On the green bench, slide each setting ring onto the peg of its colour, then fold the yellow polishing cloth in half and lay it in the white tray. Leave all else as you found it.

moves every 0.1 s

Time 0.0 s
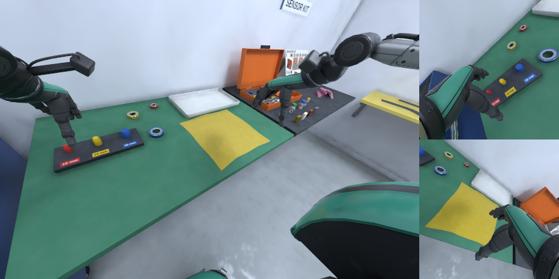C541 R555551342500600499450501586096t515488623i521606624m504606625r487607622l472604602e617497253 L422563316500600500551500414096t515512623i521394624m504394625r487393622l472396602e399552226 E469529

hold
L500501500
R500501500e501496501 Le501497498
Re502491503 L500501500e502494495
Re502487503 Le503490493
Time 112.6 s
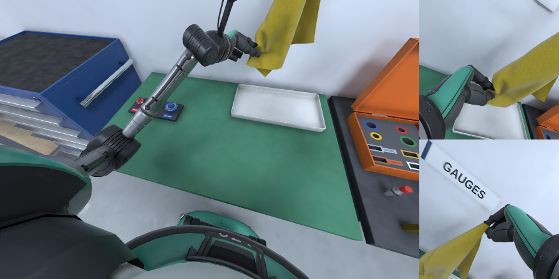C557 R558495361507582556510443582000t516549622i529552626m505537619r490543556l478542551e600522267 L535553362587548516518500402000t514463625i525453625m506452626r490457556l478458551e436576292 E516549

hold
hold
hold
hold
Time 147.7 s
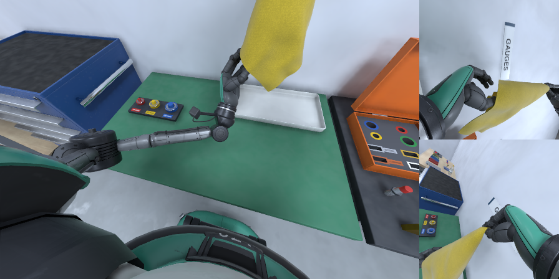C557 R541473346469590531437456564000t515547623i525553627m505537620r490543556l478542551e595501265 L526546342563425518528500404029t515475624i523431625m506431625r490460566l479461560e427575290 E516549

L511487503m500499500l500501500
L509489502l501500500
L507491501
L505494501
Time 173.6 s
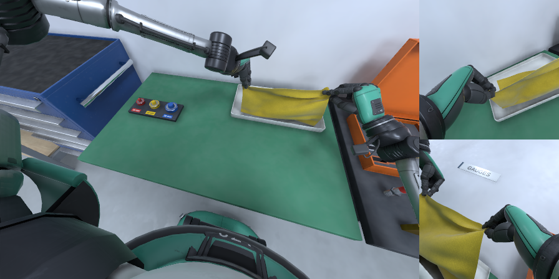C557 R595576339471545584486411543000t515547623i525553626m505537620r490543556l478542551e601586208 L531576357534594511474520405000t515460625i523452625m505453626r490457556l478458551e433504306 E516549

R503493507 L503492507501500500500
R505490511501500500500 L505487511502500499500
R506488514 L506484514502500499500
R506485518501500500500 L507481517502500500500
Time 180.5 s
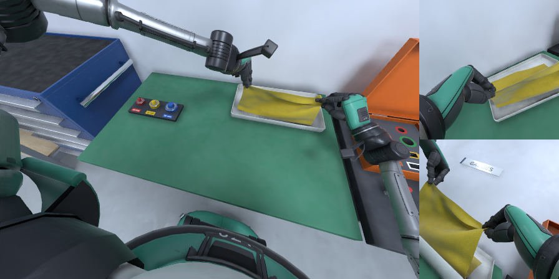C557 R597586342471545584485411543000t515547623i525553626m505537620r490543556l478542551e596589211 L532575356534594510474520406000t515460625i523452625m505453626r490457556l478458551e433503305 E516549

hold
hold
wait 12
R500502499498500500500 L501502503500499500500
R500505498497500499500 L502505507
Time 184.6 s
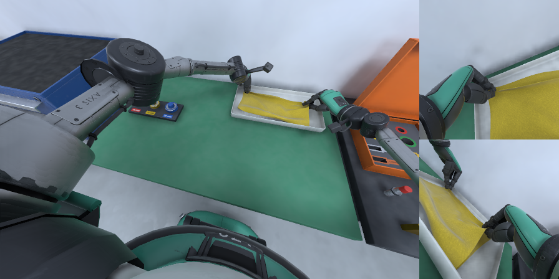C557 R602606358483580558478439576000t515547623i525553626m505537620r490543556l478542551e611570231 L543608390526596507483512402000t515460625i523452625m505453626r490457556l478458551e465536309 E516549

R502500507 L501500503
R502500508 L501500503
R501500506 L500500503
R501500503
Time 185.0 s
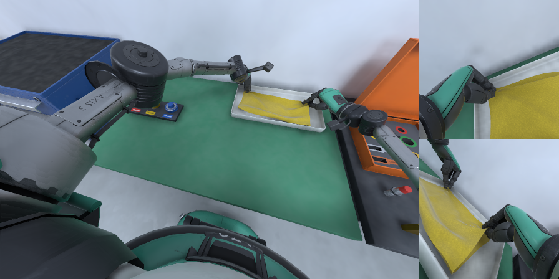C557 R603607361483580558478439576000t515547623i525553626m505537620r490543556l478542551e610571234 L543608391526596507483512402000t515460625i523452625m505453626r490457556l478458551e467537309 E516549

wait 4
L500499500
R500500500
hold
L500500500
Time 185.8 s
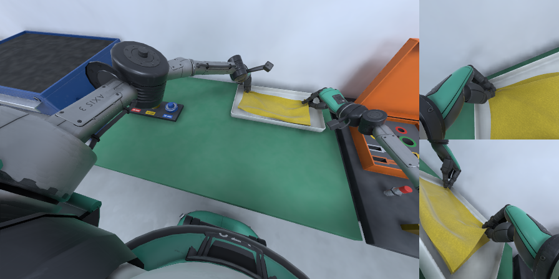C557 R603607362483580558478439576000t515547623i525553626m505537620r490543556l478542551e609571234 L543608391526596507483512402000t515460625i523452625m505453626r490457556l478458551e467537309 E516549

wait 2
Rt501507497i497492497m500505503r500500501 Lt501485494i498507497m501506496
Rt500494500i498502499m501516505r500499502l501498502 Lt500498497i501496500m501494499r500501502l500500502
Rt500481501i500513499m501524505r500499505l500499504 L500499500t500512499i501484501m501481500r500502507l501503505
Ri500516499m501529506r500498505l500498505 Lt499517500i501480502m500475502r500502509l501502505
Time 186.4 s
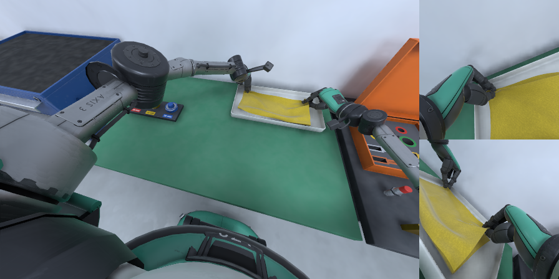C557 R603607362483580558478439576000t516547621i525557628m505541619r490542558l479540553e609571234 L543608391526596507483512402000t515462624i524448626m506447625r490459558l478459553e467537309 E516549

Rt499474503i499516497m501529506l500499504 Lt500517500i500480499m500481500l500501503
R500499500i499511498m501516501r500500502l500500502 Lt500509500m500492499r500500504l500500502
Rt500493500i499504499m500507500r500500502l501500502 Lt500503500i499495499m500497499l500500502
Ri500500501r500500502
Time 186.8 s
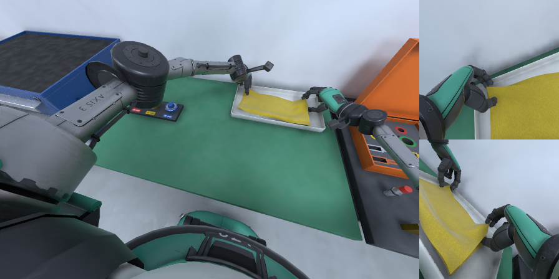C557 R603606362483580558478439576035t515522624i524572625m506571625r490542562l478540557e610571234 L543608391526596507483512402033t515477624i524429625m506430625r490460566l478460557e467537309 E516549

Ri500499501r500500502 Ll500500502
Rr500500502l500500502 Li500501500
Ll501500501
L500499500
R500499500r500499501 L500498500m501498501
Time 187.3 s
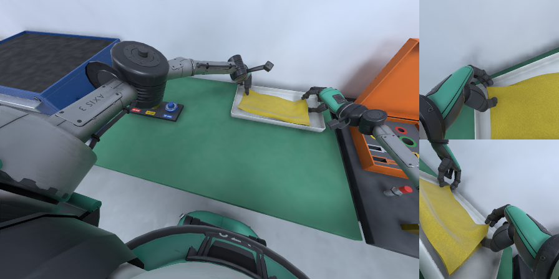C557 R603606362483580558478439576034t515522624i524571626m506571625r490541565l478539559e609571234 L543608391526596507483512402033t515477624i523430625m506430625r490460566l479460559e467537309 E516549

R501498500
R502497499 L499498500
R503498499 L499498500m500501500
R505498498 L499497500
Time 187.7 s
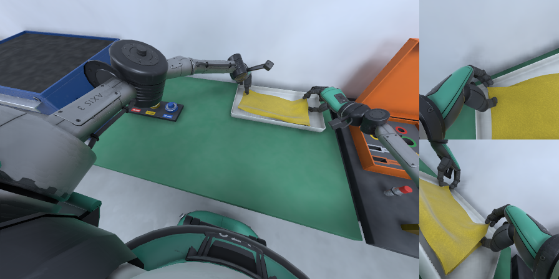C557 R604606361483580558478439576034t515522624i524571626m506571625r490540566l478539560e610570234 L543607391526596507483512402033t515477624i523430625m507429626r490460566l479460559e466537309 E516549

R508496498 L498498500
R510494497 L497497500
R510493497 L497496500
R509490497499501500500 L497492500
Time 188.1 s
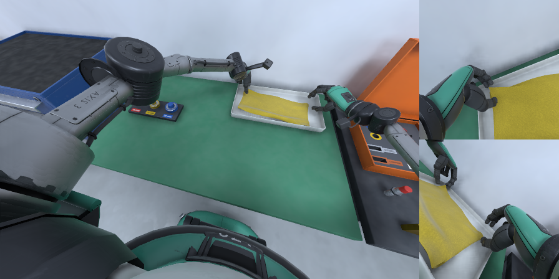C557 R608604360483580558478439576034t515522624i524571626m506571625r490540566l478539560e611570233 L542606391526596507483512402033t515477624i523430625m507430625r490460566l479460559e465536309 E516549

R507488498498503500500 L497487501501501501500
R506484497497505499500 L496481500501502502500
R505479496496505499500 L494476498501502502500
R506474490495505499500 L489471492501502502500
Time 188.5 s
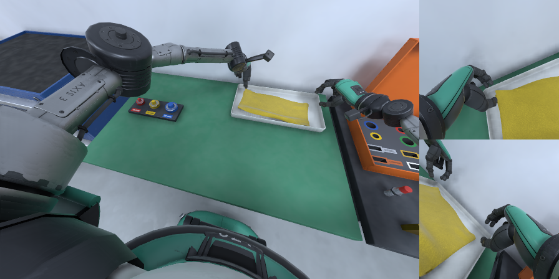C557 R611596359488583555483444581034t515522624i524571626m506571625r490540566l478539560e617562231 L539597391524597508481513403032t515477624i523430625m507430625r490460566l479460559e461531310 E516549

R505472482495506499500 L482469485501502502500e469471504
R502473475495507500500 L477470479501502502500e463468501
R499476472495506500500e515470475 L474475475501502502500e461472498
R498480473494506500500 L475480475500503503500
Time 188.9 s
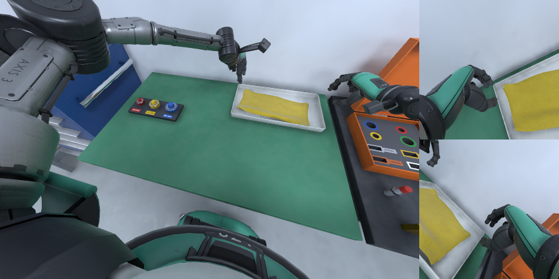C557 R613585348494587550490450586034t515522624i524571626m506571625r490540566l478539560e625548222 L530585382521597510477515404032t515477624i523430625m507430625r490460566l479460559e446518311 E516549

R497484477494506500500 L478484479500503503500
R497489482495505500500 L483489483500502502500
R499491487496505500500 L488492487500502502500
R499494492497504500500 L493495492
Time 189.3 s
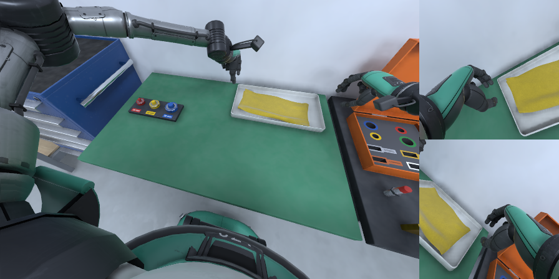C557 R612581340498590544497456590034t515522624i524571626m506571625r490540566l478539560e627543215 L523580375519598511474515405032t515477624i523430625m507430625r490460566l479460559e435513309 E516549

hold
R500500499
L500500500
hold
